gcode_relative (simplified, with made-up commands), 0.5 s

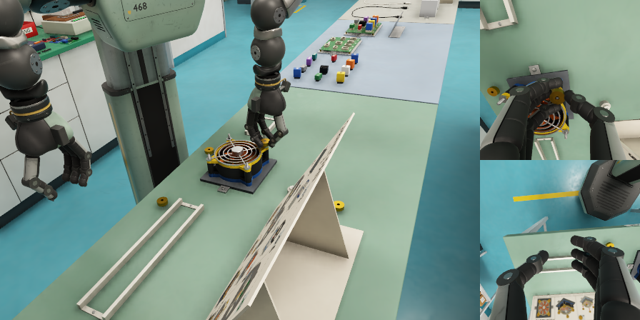R 367 -386 162, -1 0 -100, -41 91 0, 36, tips 0 -28 145, 23 25 146, 0 26 146, -23 26 147. L 409 91 77, -4 -2 -100, 98 19 -5, 18, tips 0 15 144, 23 -5 142, 0 -21 148, -23 -4 143. Base. Camera 1059 -461 573, -68 49 -54, 62 78 -8

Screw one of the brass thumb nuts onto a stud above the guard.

T1 G91 G1 X-0.3 Y-0.2 Z0.3 A0.0 B0.0 C0.0 S35.5
T2 G91 G1 X4.6 Y-4.6 Z0.4 A0.1 B-0.8 C-63.2 S3.4
